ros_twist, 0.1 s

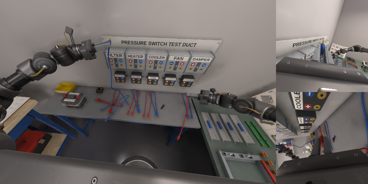R 587 -317 1010, 44 81 -40, 4 -46 -89, 12. L 586 202 1349, 42 -90 12, -91 -42 0, 12. Base. Head 6 49. Camera 128 7 1534, 66 7 -75, 10 -100 0

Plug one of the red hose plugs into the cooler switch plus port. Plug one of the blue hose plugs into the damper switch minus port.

right_twist: {linear: {x: 0.149, y: 0.006, z: 0.000}, angular: {x: 0.00, y: 0.00, z: 0.00}}
right_gripper: {position: 0.000}
left_twist: {linear: {x: 0.006, y: 0.003, z: 0.070}, angular: {x: 0.00, y: 0.00, z: 0.00}}
left_gripper: {position: 0.000}
cmd_vel: {linear: {x: 0.000, y: 0.000}, angular: {z: 0.00}}
head: {pan: 0.00, tilt: 0.00}
